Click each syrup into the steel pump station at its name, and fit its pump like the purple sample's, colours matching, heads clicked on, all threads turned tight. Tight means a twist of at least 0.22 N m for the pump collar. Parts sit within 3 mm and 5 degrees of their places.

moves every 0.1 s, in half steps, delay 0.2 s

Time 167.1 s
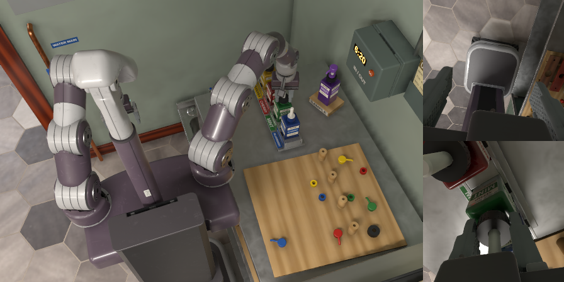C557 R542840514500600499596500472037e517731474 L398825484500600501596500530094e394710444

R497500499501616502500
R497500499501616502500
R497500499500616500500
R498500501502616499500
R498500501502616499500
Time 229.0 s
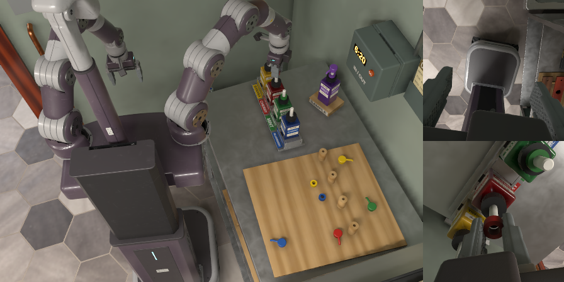C557 R536828535499600500454499411023e504722498 L396825535500600500600500509094e383710496

R498532497
R498524497
R499516498
hold
hold
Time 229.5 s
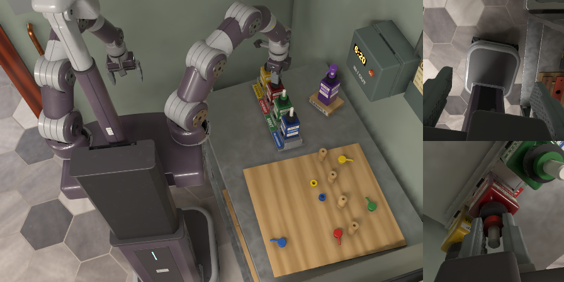C557 R537836535499600500454499411023e506727500 L396825535500600500600500509094e383710496

hold
hold
R496498498500500500522
hold
hold
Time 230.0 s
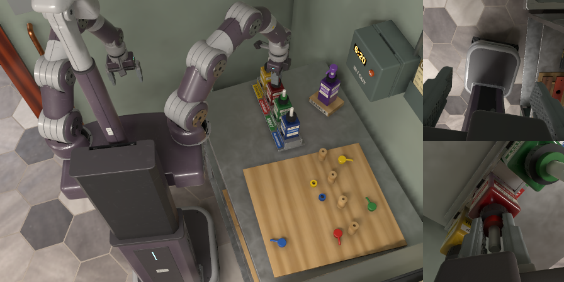C557 R536837535499600500454499411023e506727500 L396825535500600500600500509094e383711496

hold
R499494498
R501484497
R500468496
R502446487
R505430474
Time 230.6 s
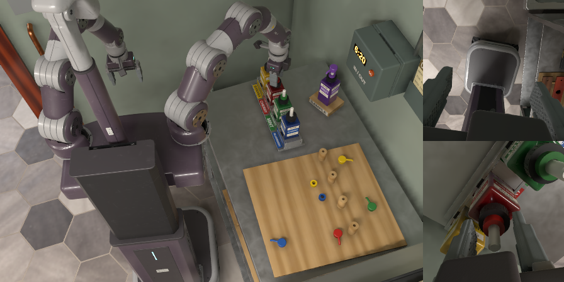C557 R537835535499600500454499411045e505725499 L396825535500600500600500509094e383711496

R512438449499498498500
R517458427
R523480410500498500500
R528494398500496500500
R528502391498496501500
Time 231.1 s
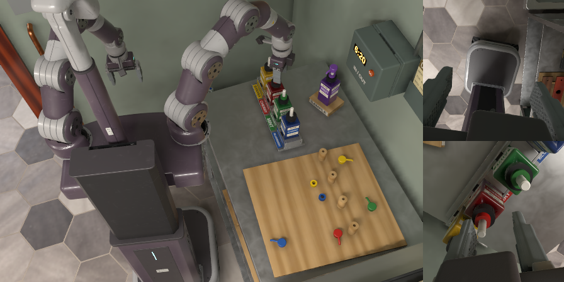C557 R540822524500600500455500411045e504714488 L396825535500600500600500509094e384711496

R527502392
R527502392498498501500
R528504393497496499500
R527512396499496498500
R525526400
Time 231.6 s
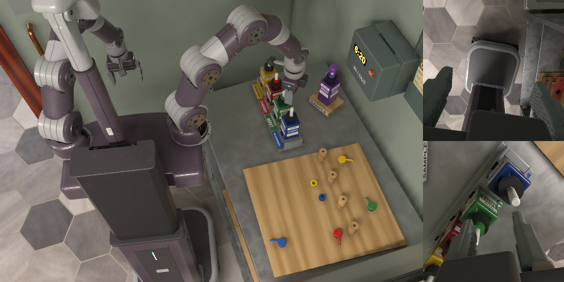C557 R548823497499600501457500410045e509711474 L396825535500600500600499509094e383711496

R524544407498498501500
R524560414497496499500
R521570421
R519574422499498498500
R519576422
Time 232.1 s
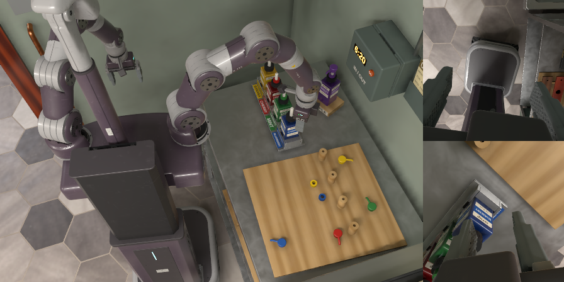C557 R555833474499600501460500408045e519719463 L396825535500600500600499509094e383711496

R521576421499498498500
R521576421499496498500
R520576423
R517572427499498498500
R516566433499498498500
